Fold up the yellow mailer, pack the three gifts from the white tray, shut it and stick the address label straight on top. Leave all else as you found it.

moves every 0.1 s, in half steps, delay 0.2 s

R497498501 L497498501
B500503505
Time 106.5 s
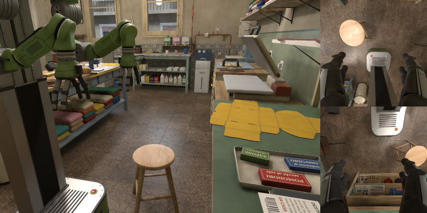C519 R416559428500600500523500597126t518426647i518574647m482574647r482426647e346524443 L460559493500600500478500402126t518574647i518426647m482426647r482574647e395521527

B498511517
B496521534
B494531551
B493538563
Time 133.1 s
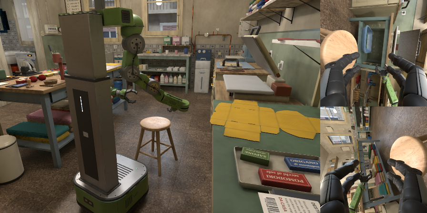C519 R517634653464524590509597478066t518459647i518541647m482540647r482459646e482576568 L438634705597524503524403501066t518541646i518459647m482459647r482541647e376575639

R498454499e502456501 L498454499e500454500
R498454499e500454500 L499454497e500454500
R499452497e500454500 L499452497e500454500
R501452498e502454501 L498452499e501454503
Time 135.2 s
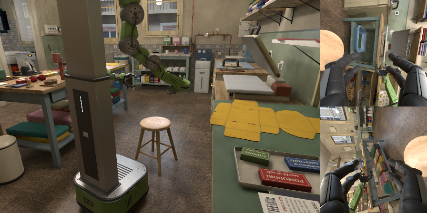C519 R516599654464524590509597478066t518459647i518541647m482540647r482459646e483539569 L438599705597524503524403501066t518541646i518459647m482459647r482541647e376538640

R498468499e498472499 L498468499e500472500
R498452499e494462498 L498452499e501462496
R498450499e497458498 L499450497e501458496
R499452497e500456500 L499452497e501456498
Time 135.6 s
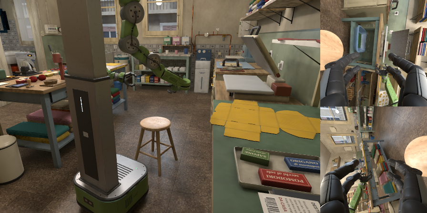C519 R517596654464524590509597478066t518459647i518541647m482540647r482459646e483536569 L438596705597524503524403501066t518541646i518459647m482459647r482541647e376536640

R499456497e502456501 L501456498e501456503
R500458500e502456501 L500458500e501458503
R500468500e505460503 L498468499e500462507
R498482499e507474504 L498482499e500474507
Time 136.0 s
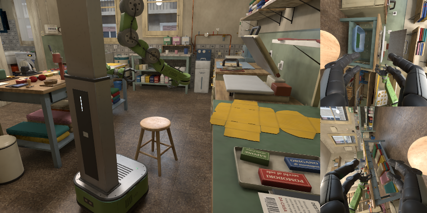C519 R517585653464524590509597478066t518459647i518541647m482540647r482459646e482525569 L438585705597524503524403501066t518541646i518459647m482459647r482541647e376525639

hold
hold
hold
hold
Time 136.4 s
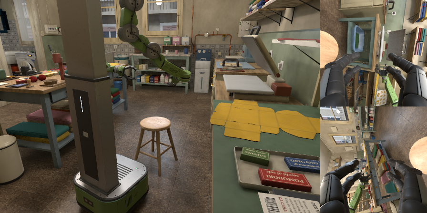C519 R517582654464524590509597478066t518459647i518541647m482540647r482459646e483522569 L438582705597524503524403501066t518541646i518459647m482459647r482541647e376521640

R494504501500494486500t500503500i500497499m500497499r500503500 L503502499514506504500t500497500i500503500m500503500r500497500
R489512502499486473500t500508500i500492499m500492499r500508500 L508506503528512509500t500492500i500508500m500508500r500492500
R486516503499482466500t500512500i500488500m500488500r500512500 L509508504536514512500t500488500i500512500m500512500r500488500
R487516501499482466500t500512500i500488500m500488500r500512500 L511510502534514513500t500488500i500512500m500512500r500488500
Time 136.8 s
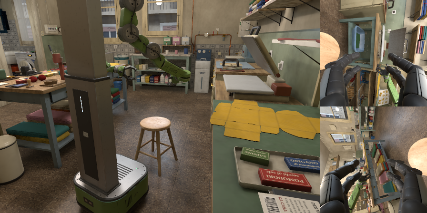C519 R516583654462528588519596478060t518462647i518538646m482538646r482461646e483522569 L439583705596526502526404491061t518538646i518462647m482462647r482538647e376522641

R489516502499482466500t500512500i500488500m500488500r500512500 L511508502533514512500t500489500i500512500m500512500r500488500
R490516501499482466500t500512500i500488500m500488500r500512500 L509506504534516511500t500489500i500513500m500512500r500488500
R493514500500482464500t500512500i500488500m500488500r500512500 L508506506534516511500t500489500i500512500m500512500r500488500
R491514499502482465500t500503499i500496499m500496499r500504499 L508508506534516511500t500497500i500505499m500505499r500495499
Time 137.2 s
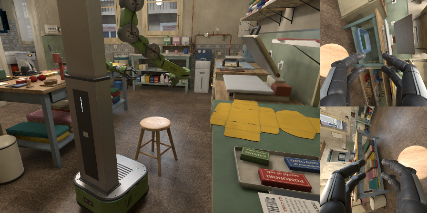C519 R514587655459537584541589481034t518476647i518525646m482525646r482474646e482523570 L441585706594533500531410469035t518525646i518475647m482474647r482526647e377522641

R493512500501480467500t500512496i500483494m500483494r500517494 L508508506534516511500t500489496i500518493m500518493r500482493
R494514501501480467500t500502500i500497500m500497500r500503500 L508506506534518511500t500497500i500503500m500503500r500496500
R497512501501480467500t500506498i500491497m500491497r500509497 L508508506532518509500t500494498i500509497m500509497r500491497
R496512499501480467500t500513495i500481492m500482492r500518492 L508506506532518509500t500487495i500518491m500518492r500482492
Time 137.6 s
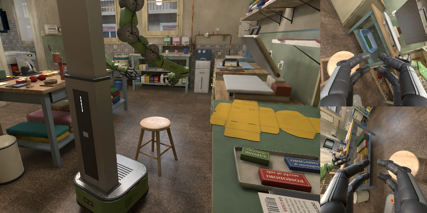C519 R512591655459548577566574489006t518489644i518510644m482510644r482489644e480524570 L443587707591541497532425441006t518513644i518491644m482490643r482510643e378523643

R497512498499480468500t500499501i500500501m500501501r500499501 L507506507534516511500t500502501i500499501m500498501r500502501
R498512499501478469500t500494503i500509504m500509504r500493504 L508506506534518511500t500496500i500505499m500506499r500494499
R499510497502478468500m500509504r500492504 L508506506533518508500t500506503i500489505m500492504r500508504
R501510498502478468500 L507504507533518508500t500504502m500493503r500507503
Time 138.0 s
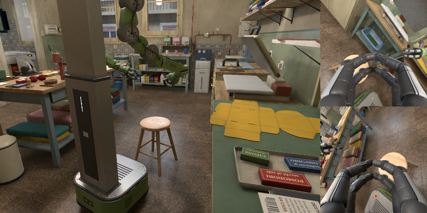C519 R512594655460557571582557500004t518489645i518508644m482509644r482490644e479524571 L445589709588548496527444422000t518511645i518494643m482492644r482507644e380523643

R503510499499478468500 L506504509532520509500
R503508499499478468500 L508502510532520509500
R503506499501478469500 L508502510532520509500
R504506498501478469500 L507504507531520508500
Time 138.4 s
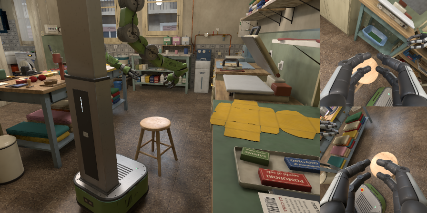C519 R512597654463566565592537515013t518486646i518514646m482514646r482486646e478525571 L446590711584554496518465408013t518514646i518486647m482486647r482514647e381524645

R506506499501476469500 L508502510531520508500
R506506499501476469500 L509502508532520509500
R507504500501476469500 L508500510533520508500
R507504500501476469500 L508500510532522507500
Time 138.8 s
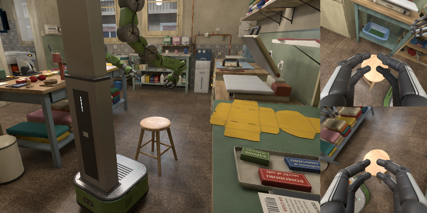C519 R514598654468573560594516531013t518486646i518515646m482514646r482486646e477525572 L448592713580560497505487401013t518515647i518486647m482486647r482514647e383524646

R507502500501476469500 L508500510531522508500
R508500498501476469500 L508500510531522508500
R510500499498476470500 L507498512531522508500
R510500499498476470500 L507498512531522508500
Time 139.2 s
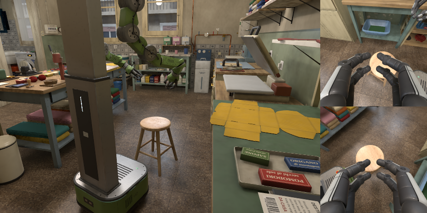C519 R516599654474579555588496546013t518486646i518515646m482514646r482486646e476526572 L450592716577564498490509401013t518515647i518486647m482486647r482514647e384524647

R512498501500476471500 L508498510531522508500
R512496501500476471500 L508498510531522508500
R512494503500474471500 L508496513529522510500
R511494502499476473500 L508496510528520509500
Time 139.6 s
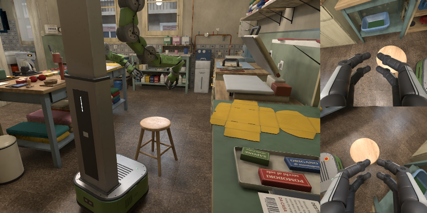C519 R518600654481584551578482559013t518486646i518515646m482514646r482486646e475526572 L451592718573568500475527407013t518515647i518486647m482486647r482514647e385524647

R507496500499484483500 L506496506518514505500
R503498499500494493500 L500500500508506503500
hold
hold
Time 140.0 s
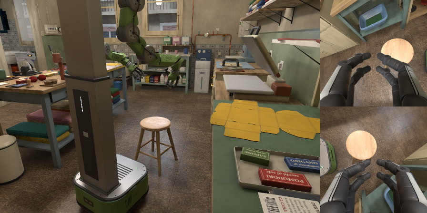C519 R520599655487587548565471570013t518486646i518515646m482514646r482486646e474526572 L452592720570572503463540416013t518515647i518486647m482486647r482514647e387524648

hold
hold
R498500496
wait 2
R499498497
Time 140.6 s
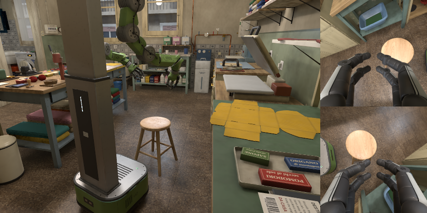C519 R520599655488587548566471570013t518486646i518515646m482514646r482486646e474527572 L452592720570572503463540416013t518515647i518486647m482486647r482514647e387524648

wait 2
R504496501499490487500 L504496505512510503500
R511494502498480477500 L508496510524518507500
R513490502497474472500 L510494514531524508500
R515490503497474472500 L509494511528524509500
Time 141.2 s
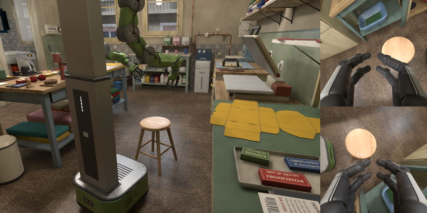C519 R521599655491588547558466574013t518486646i518515646m482514646r482486646e474527572 L453592721568573504457545422013t518515647i518486647m482486647r482514647e387524648

R515488503496474471500 L510492514529524510500
R514488504496474471500 L508494513529524510500
R515486503497474472500 L510492514529524510500
R515486503497474472500 L511490512528524509500
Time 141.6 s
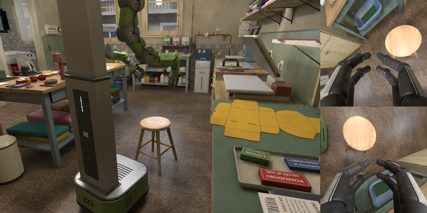C519 R525597656501590543536459584013t518486646i518515646m482514646r482486646e473527572 L455591725565576508441556441013t518515647i518486647m482486647r482514647e389524649

R514484504496474471500 L511490512528524509500
R514482504496476471500 L510490514529524510500
R514482504494476472500 L510490514528524512500
R514480504494474472500 L511488512528526512500
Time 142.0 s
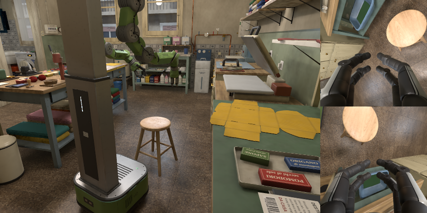C519 R529594657512590542511457590013t518486646i518515646m482514646r482486646e471527572 L457590728561578513429561465013t518515647i518486647m482486647r482514647e391523650

R514478507493474471500 L511488512527526511500
R516478506493476471500 L510488514527524511500
R514476507493476471500 L512488515528524512500
R513474506493474471500 L513486513528524512500
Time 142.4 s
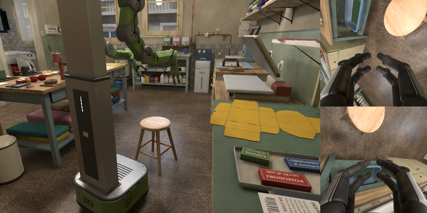C519 R532590658522589540486462591013t518486646i518515646m482514646r482486646e470528572 L460588731558580517420560490013t518515647i518486647m482486647r482514647e393523651

R513472506493474471500 L513484513527524511500
R513472506493476471500 L511484512527524511500
R512472508491478470500 L514484512528526512500
R512470508491478470500 L514484512527526513500
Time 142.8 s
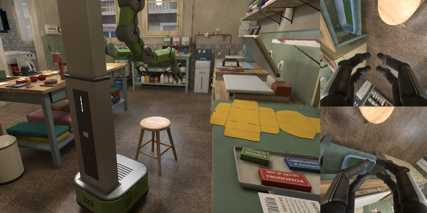C519 R535584660532586540463472589013t518486646i518515646m482514646r482486646e469528572 L462585734555580523417553516013t518515647i518486647m482486647r482514647e394522651

R512468508490476472500 L513482513527524513500
R511468505490476472500 L513484513527524513500
R510466507488478471500 L514484512527524513500
R508468506490480472500 L514480512527524513500
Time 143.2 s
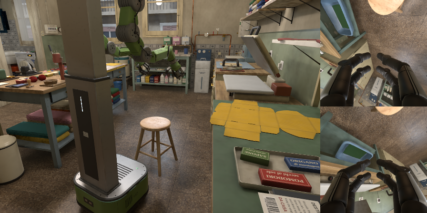C519 R538578662543581541444488582013t518486646i518515646m482514646r482486646e468528572 L465582737552580529417540540013t518515647i518486647m482486647r482514647e396522651

R507476504493486481500 L514478512527526513500
L516478513527526513500
L517480511526524512500
R498498499 L515480510524524514500
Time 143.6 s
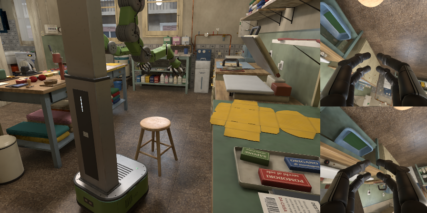C519 R540574663549577541436501576013t518486646i518515646m482514646r482486646e467528572 L468578741551579535424522561013t518515647i518486647m482486647r482514647e398521652

L515478510526524515500
L515476510526522515500
L509484504516514508500
hold
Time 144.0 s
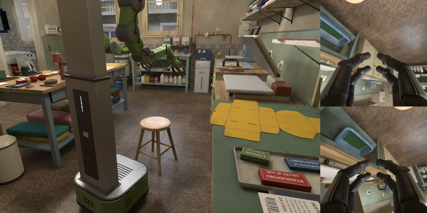C519 R540574663549577541436501577013t518486646i518515646m482514646r482486646e467528572 L472574743549577540434503575013t518515647i518486647m482486647r482514647e400521652

L498498499
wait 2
B501498495
B503494488
L499498497502500501500 B505489478
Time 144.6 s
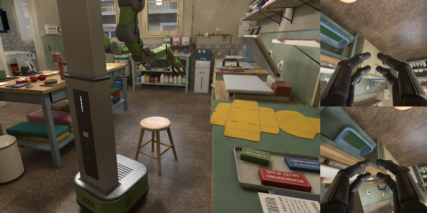C519 R540574663549577541436501577013t518486646i518515646m482514646r482486646e467528572 L472574744549577541436500577013t518515647i518486647m482486647r482514647e401521652

B507484469
B508480459
B510476451
L502498497 B512472443
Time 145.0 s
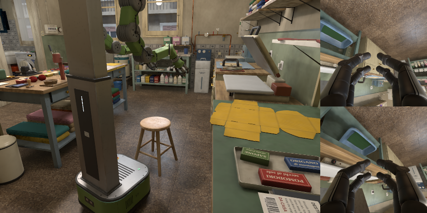C519 R551573652552577537441501581013t518486646i518515646m482514646r482486646e474528565 L489574738552577538442500581013t518515647i518486647m482486647r482514647e415521651

B513468436
B513465430
B514462425
B515460421
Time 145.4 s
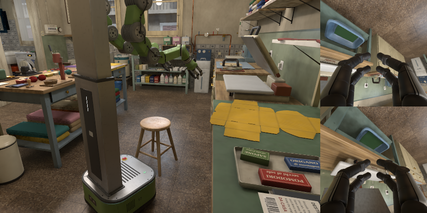C519 R576573624558577528456501590013t518486646i518515646m482514646r482486646e486528550 L530574719557577528456500590013t518515647i518486647m482486647r482514647e443521645

B516459417
B516458414
B516457413
B516456413
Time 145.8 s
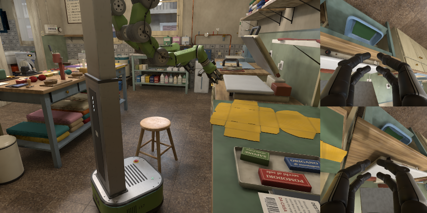C519 R599574585562577516474501597013t518486646i518515646m482514646r482486646e495528533 L572574687562577517474500597013t518515647i518486647m482486647r482514647e468521634

B517457414
B516458415
B515460419
B515462423
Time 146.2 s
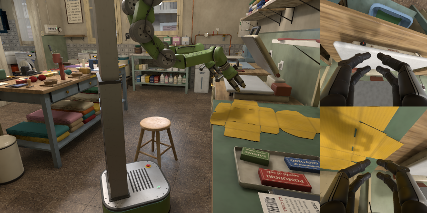C519 R617574525564577499502500600013t518486646i518515646m482514646r482486646e503528501 L619574631564577499502499600013t518515647i518486647m482486647r482514647e509521605

B514464428
B513467434
B512470441
B511474448
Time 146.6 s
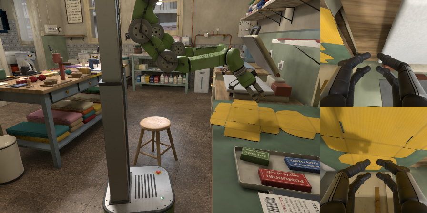C519 R619574477562577485523500597013t518486646i518515646m482514646r482486646e503528478 L644574579562577485523499597013t518515647i518486647m482486647r482514647e530521579

B509479456
R498498503 B507483465
B505488474
B504492484
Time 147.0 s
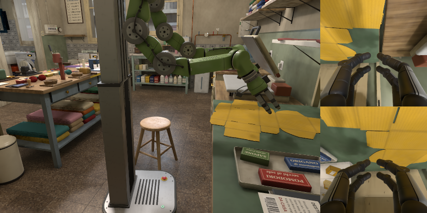C519 R616574447560577477536500593013t518486646i518515646m482514646r482486646e501528467 L654574546560577478536499593013t518515647i518486647m482486647r482514647e538521564

hold
hold
hold
hold
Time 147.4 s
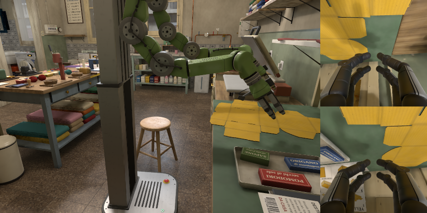C519 R613574436558577474540500591013t518486646i518515646m482514646r482486646e499528461 L656574532559577475541499591013t518515647i518486647m482486647r482514647e542521556

hold
hold
R497524501500498500500 L492522502500498500500
R496548502 L486546507
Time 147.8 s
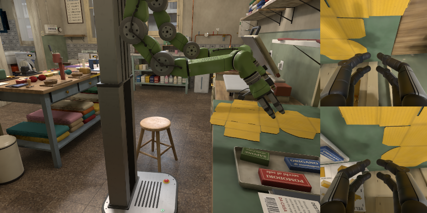C519 R613574437558577474540501591013t518486646i518515646m482514646r482486646e500528461 L656574533559577474541500591013t518515647i518486647m482486647r482514647e542521557

R495560504500496500500 L481562511500496500500
R495558504501496498500 L483558511
R494560506501496498500 L482560509500496500500
R493556503 L483554508498496499500
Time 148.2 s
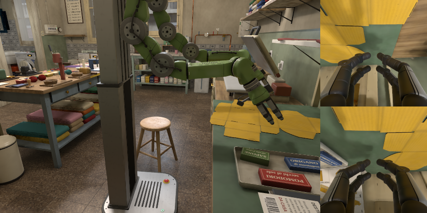C519 R613583437559577475538500592013t518486646i518515646m482514646r482486646e499530461 L654583534559577475539500592013t518515647i518486647m482486647r482514647e540523557

R496540502 L487538506
R497522501 L493520503
R497512501 L500508500
R497510501 L498512499
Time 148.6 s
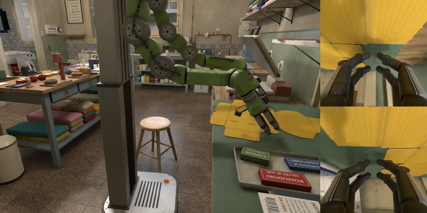C519 R613593438560577476537500593013t518486646i518515646m482514646r482486646e500531461 L651593536560577476537500593013t518515647i518486647m482486647r482514647e539525557

R497510501 L498510499
R497510501 L497508501
L497504501
hold
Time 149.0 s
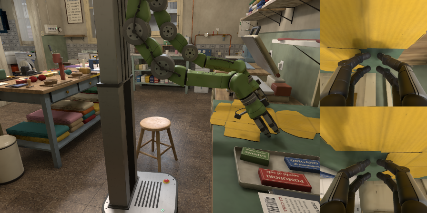C519 R613595438560577476537500593013t518486646i518515646m482514646r482486646e500532461 L652595536560577476537500593013t518515647i518486647m482486647r482514647e540524557

hold
R492506504i500500501 L492504497
R490506508t500499501 L489502495
R485504512i500501501 L487502494502502501500
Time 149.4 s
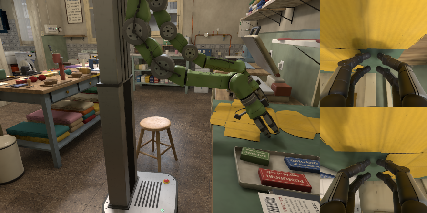C519 R613595438560576476537500593012t518486646i518514646m482514646r482486646e500532461 L651595536560576476537500593013t518515647i518486647m482486647r482514647e540524557

R483504511500502500500 L487502494
R483504511t501500500 L487502494500502500500
R485504512i500502501 L486500496500502500500
R483504511i500503501 L481500499i500498500
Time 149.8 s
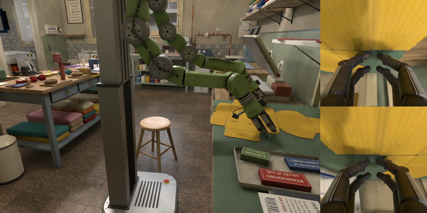C519 R610595440560576475538500592012t518485647i518513646m482514646r482486646e497532462 L650595535560576476538500593013t518515647i518487646m482486647r482514647e538526557

R481504507 L479500503t500499500
R479504506 L477500506500498500500
R477504506501498503500 L473500508i500498501
R467504507501496503500 L453502512500496500500
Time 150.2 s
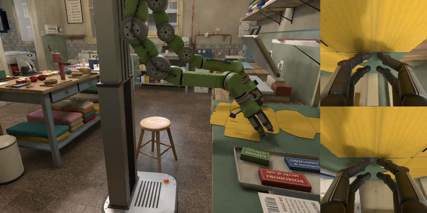C519 R608595441560576475538500592013t518485647i518515647m482514646r482486646e495532462 L647595535560576476539499592013t518514647i518486646m482486647r482514647e535527557

R458504506500492500500 L434502516500492500500t500501500
R452504507500490500500 L421502517500490500500
R450506507499490502500 L420502519500490500500
R451506508499490502500 L421502517500492500500
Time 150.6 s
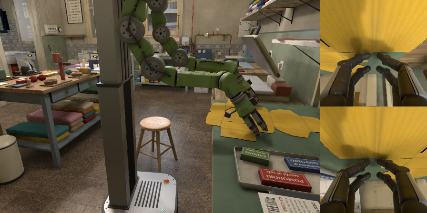C519 R601595443561576479534499594014t519485647i518515647m482514646r482486646e487533463 L635595538561576478534500594014t518515647i518485647m482486647r482514647e521533559

R454506508499490502500 L423502518500492500500
R454506508500490500500 L426502518500490500500
R454506508500492500500i500501500 L427504519500490500500i500500501
R461506505499494502500i500500501 L441502513502492501500i500501500
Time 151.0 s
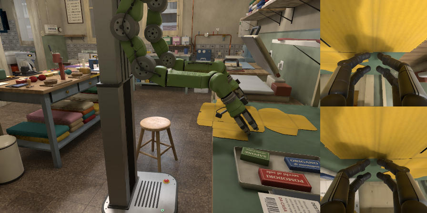C519 R592595445562576482527500596014t519485647i518515647m482514646r482486646e478532464 L620595542562576482528500596015t518515647i518485647m482486647r482514647e505536560

R472506503499494502500i500500501 L457502510
R484506502i500499500 L479504506
R494506501
R506504494 L509500501
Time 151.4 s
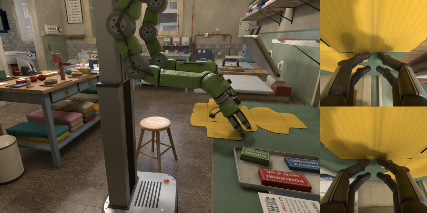C519 R587595446563576485524499597014t519485647i518515647m482514646r482486646e473532464 L611595544563576485524500597014t518515647i518485647m482486647r482514647e496536561

R513496487 L519494503
R514480486 L521478504
R511464491 L514460504
R506454492 L508452506
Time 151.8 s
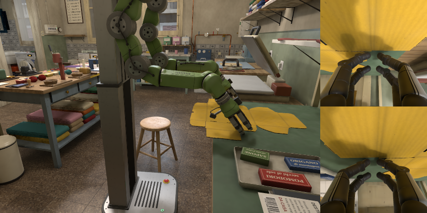C519 R589594444563576485524500597013t519485647i518515647m482514646r482486646e475532464 L614594544562577485524500597014t518515647i518485647m482486647r482514647e498536561

R502456494 L505456503
R501470496 L503470502
R500488500
R500498500
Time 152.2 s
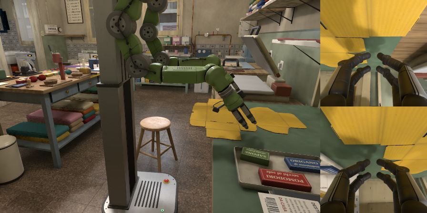C519 R590586443563576485524500597013t519485647i518515647m482514646r482486646e475531464 L615585545562577485524499597014t518515647i518485647m482486647r482514647e499535561

hold
hold
hold
Ri500509500m500509500
